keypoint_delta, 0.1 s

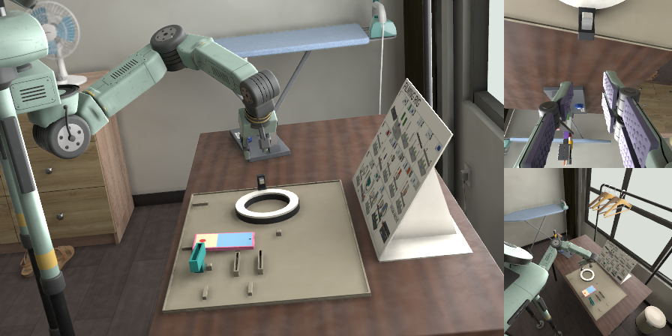R -58 582 1576, -12 78 61, -98 0 -20, 35. Base. Camera 1497, -4 38 93, 99 11 0

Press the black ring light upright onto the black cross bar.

R500523480510496503509496510 B500500500
